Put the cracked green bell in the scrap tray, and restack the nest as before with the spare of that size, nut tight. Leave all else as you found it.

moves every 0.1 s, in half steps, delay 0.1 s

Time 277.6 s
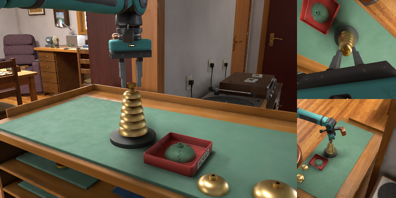C516 R488546426500600500411500455033

R500498500502348501500
R500498500500348500500
R500498500500348500500
R500496497500348500500
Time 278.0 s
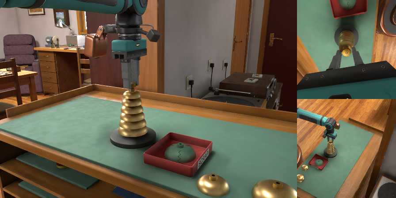C516 R488546426500600500473500404033

R500496497500348500500
R500496497500348500500
R498498499500356500500
R498498499500394500500
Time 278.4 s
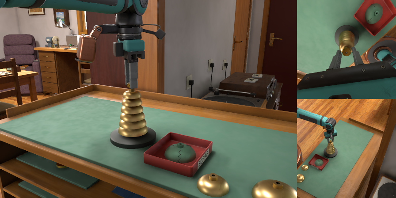C516 R488545426500600501544501410033

hold
hold
R500498497498492499500
hold
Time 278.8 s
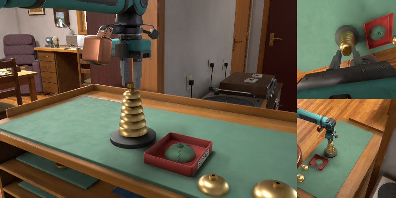C516 R488545426500600500579501439033

hold
R498498499500506500467
R498498499500518500500
R498498499500556500500
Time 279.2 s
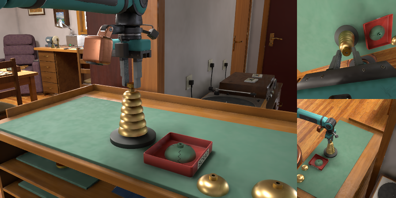C516 R488546426500600500578500438023

R498498499500598500500
R498498499500630500500
R500498497500644500500
R500498497500648500500
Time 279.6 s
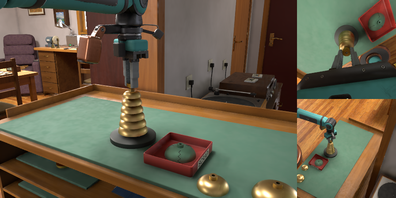C516 R488546426500600500538500408023

R500498497500650500500
R498498499500652500500
R498498499500652500500
R498498499500652500500
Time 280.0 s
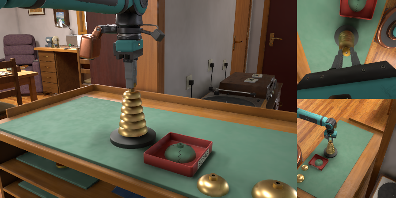C516 R488546426500600500458500409023

R498498499500652500500
R498498499500652500500
R498498499500652500500
R498498499500652500500
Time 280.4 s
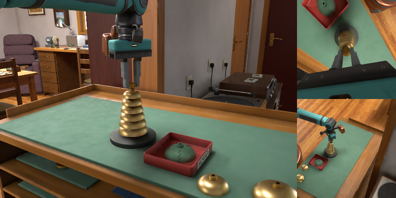C516 R488546426500600500405500469023

R498498499500652500500
R498498499500652500500
R498498499500652500500
R498498499500652500500
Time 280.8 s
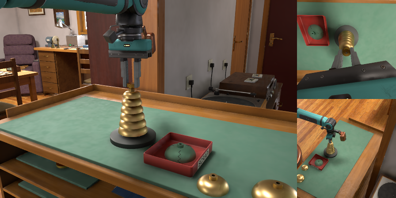C516 R488546426500600500413500549023

R498498499500652500500
R498498499500652500500
R498498499500652500500
R498498499500652500500
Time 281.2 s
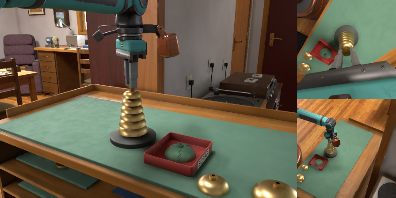C516 R488546426500600500478500598023

R498498499500652500500
R498498499500652500500
R500498497500652500500
R500498497500652500500
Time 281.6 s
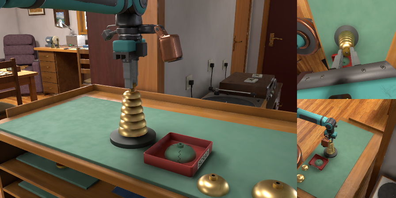C516 R488546426500600500557500582023

R500498497500652500500
R498498499500652500500
R498498499500644500500
R498498499500606500500
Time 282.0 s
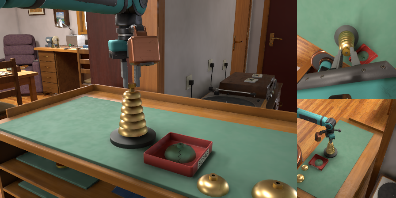C516 R488546426500600500599500514023

hold
R498498499500526500500
hold
hold
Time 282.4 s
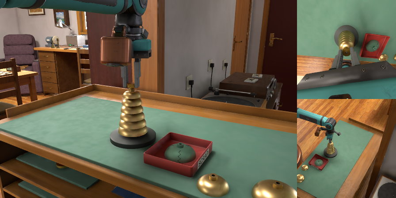C516 R488546426500600500598500478023

hold
R500498497500494500510
R500498497500482500500
R500498497500444500500
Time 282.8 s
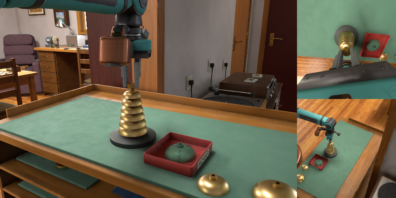C516 R488546426500600500598500479033

R498498499500404500500
R498498499500372500500
R498498499500356500500
R500498497500350500500
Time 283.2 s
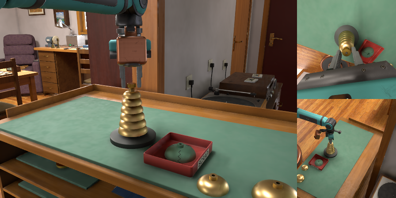C516 R488546426500600500596500529033

R500496497500348500500
R500496497500348500500
R498496499500348500500
R498498499500348500500
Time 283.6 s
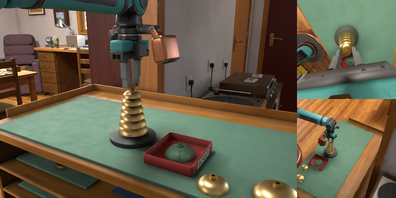C516 R488546426500600500544500590033

R498498499502348501500
R500498497502348501500
R500498497502348501500
R500498497503348500500
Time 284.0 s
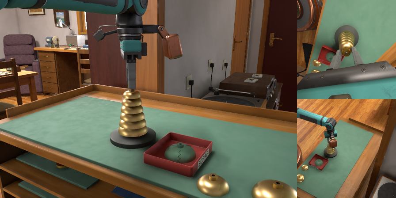C516 R488546426500600499463500593033

R500498497503348500500
R500498497501348498500
R500498497500348500500
R498498499500348500500
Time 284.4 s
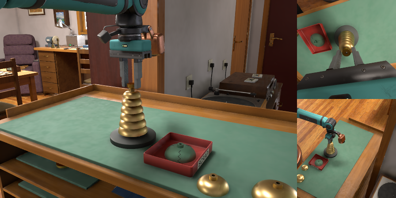C516 R488546426500600500407500535033

R498496499500348500500
R500496500502348501500
R500496497502348501500
R501498498500348500500
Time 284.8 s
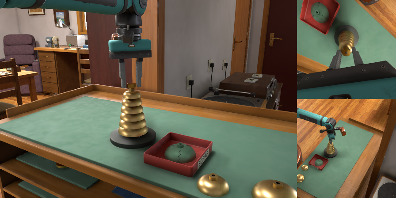C516 R488546426500600500411500455033

R500498497500348500500
R498498499500348500500
R498498499500348500500
R500498497500350500500
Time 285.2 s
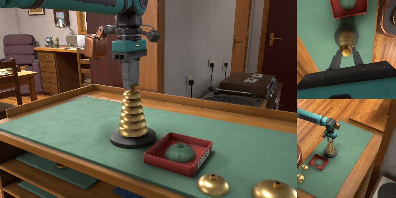C516 R488546426500600500473501404033

R500498497500350500500
R500496497498348499500
R498496499498356499500
R498496499498394499500
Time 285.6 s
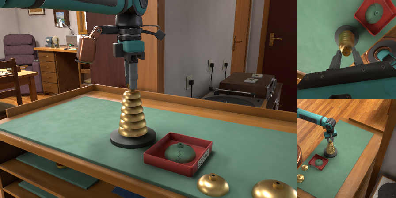C516 R488546426500600501552500415033

R498498499500438500500
hold
hold
hold
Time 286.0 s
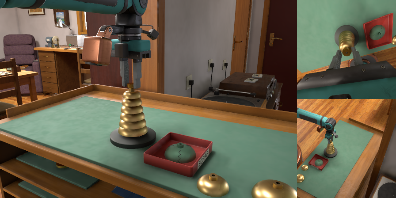C516 R488546426500600500579500439033

hold
R501498498500506500467
R501498498500520500500
R500498497500558500500
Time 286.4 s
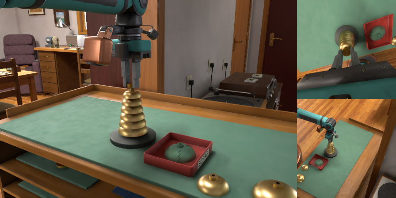C516 R488546426500600500579500438023

R498498499500598500500
R501498498500628500500
R501498498500644500500
R501498498500648500500
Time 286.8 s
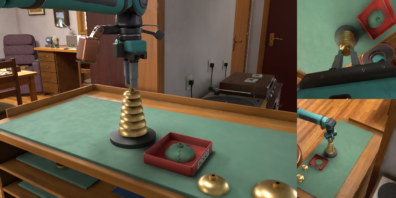C516 R488546426500600500529500404023

R501498498500650500500
R501498498500652500500
R501498498500652500500
R500498497500652500500
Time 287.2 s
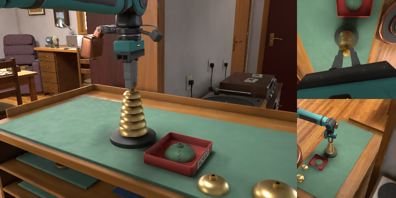C516 R488546426500600500449500414023

R500498497500652500500
R500498497500652500500
R500498497500652500500
R500498497500652500500
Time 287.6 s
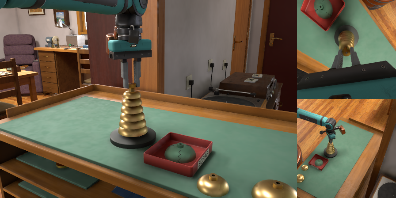C516 R488546426500600500402500479023

R500498497500652500500
R500498497500652500500
R500498497500652500500
R500498497500652500500
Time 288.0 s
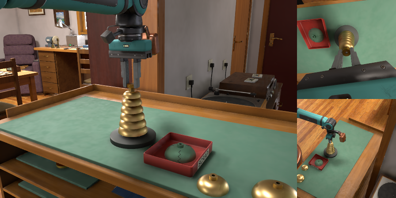C516 R488546426500600500419500558023

R500498497500652500500
R500498497500652500500
R500498497500652500500
R500498497500652500500
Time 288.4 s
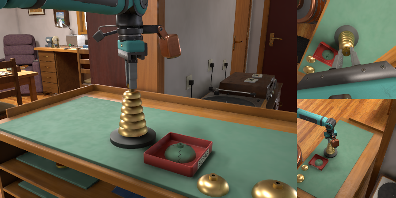C516 R488546426500600500488500599023

R500498497500652500500
R500498497500652500500
R500498497500652500500
R500498497500652500500
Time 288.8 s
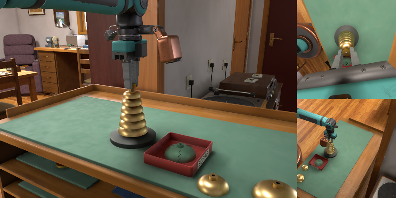C516 R488546426500600500565500576023

R501498498500652500500
R501498498500652500500
R501498498500644500500
R501498498500606500500
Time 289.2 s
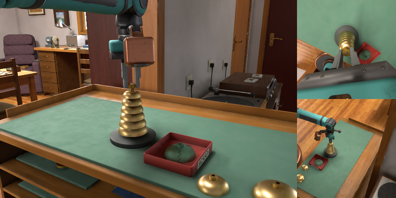C516 R488546426500600500600500504023

R501498498500562500500
hold
hold
hold
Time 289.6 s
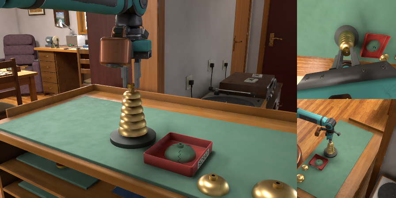C516 R488546426500600500597500477023

hold
R500498497
hold
hold
hold
R500498497500500500500
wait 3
R500498497500500500510
R500498497500494500500
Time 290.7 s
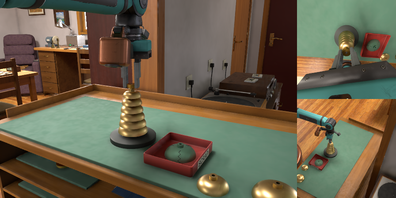C516 R488546426500600500597500477029

R501498498500482500500
R500498500500442500500
R500498500500402500500
R498498499500370500500
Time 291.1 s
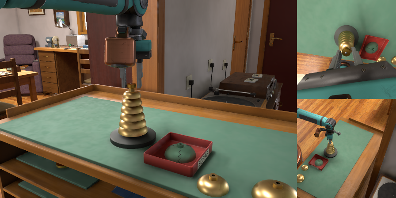C516 R488546426500600500600500501033

R500498497500356500500
R500498497500350500500
R498498499500348500500
R498498499501348498500
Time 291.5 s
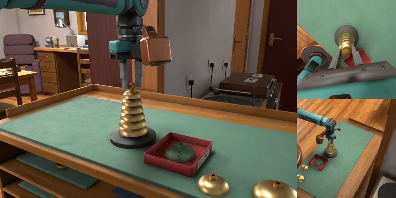C516 R488546426499600500569501572033

R498498499501348498500
R500496497501348498500
R500496497500348500500
R500496497500348500500
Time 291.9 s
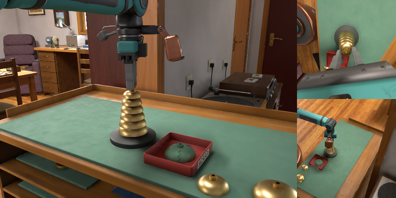C516 R488546426500600500493500600033

R498498499500348500500
R498498499502348501500
R498498499502348501500
R500498497502348501500
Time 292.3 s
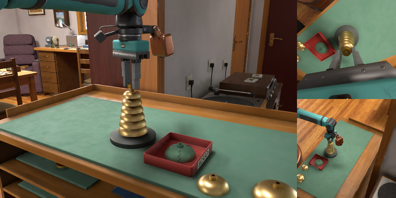C516 R488546426500600500422500562033

R500498497502348501500
R500498497502348501500
R500498497500356500500
R500498497500394500500
